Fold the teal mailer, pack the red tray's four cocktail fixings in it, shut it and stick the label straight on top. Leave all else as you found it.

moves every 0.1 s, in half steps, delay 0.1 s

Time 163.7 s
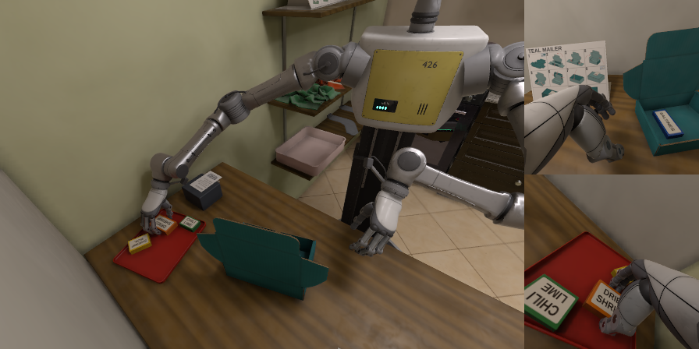C539 R393678401500600500453500411052t513516634i525584635m507584635r489583631e466600480 L553642353454588508518500598058t513486634i525412635m507412635r489412631e661615338

Rt501512498i499493499m500496499r500498500
Rt501512499i499492499m500496500
Rt501512499
Rt500512499
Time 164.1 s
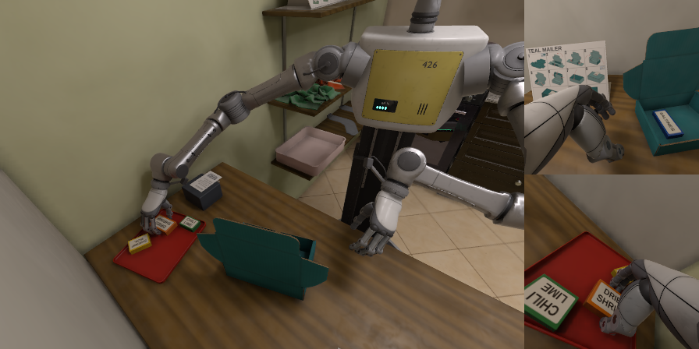C539 R393678401500600500453500411051t513516634i525584635m507584635r489583632e466600480 L553642353454588508518500598058t513486634i525412635m507412635r489412631e661615338

R504492501t501512498i500493499
R504484501t501513498
R504468501t500513498
R506448500t500512499
R518436497t500512499
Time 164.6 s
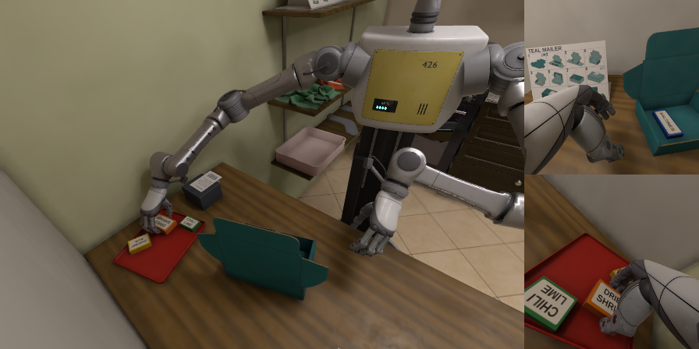C539 R393674401500600500453500412051t513516634i525583635m507584635r489583632e465597482 L553642353454588508518500598058t513486634i525412635m507412635r489412631e661615338

R536432490t500512499
R563440479500496500500t500513498
R586452469t500513498
R601462463501496498500t500513498
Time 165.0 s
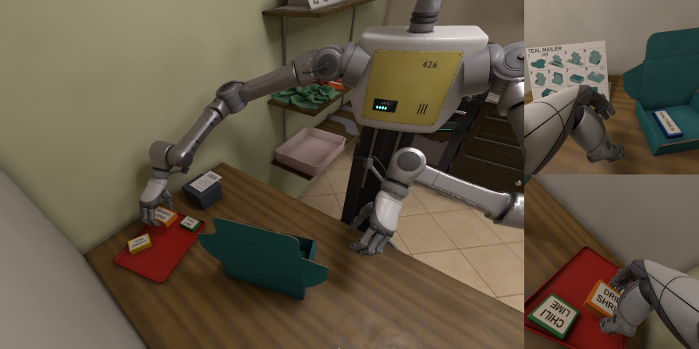C539 R402662397499600500455500411051t513516634i525583635m507584635r489583632e464590490 L553642353454588508518500598058t513486634i525412635m507412635r489412631e661615338

R605468462501494498500t500512498
R607470463t500512498
R608470461499494498500t500513499
R608472461499494498500t500513499
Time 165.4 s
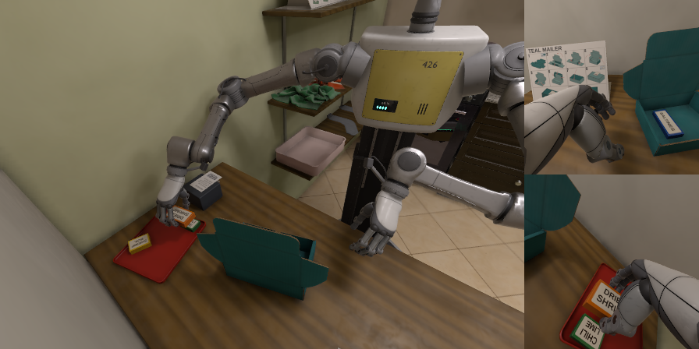C539 R423655390499600500457500410051t513516634i525583635m507584635r489583632e466591494 L553642353454588508518500598058t513486634i525412635m507412635r489412631e661615338

R606474459500494500500t500513499
R609482457500494500500t500513498
R610488453t500513498
R609494451501494498500t500513498
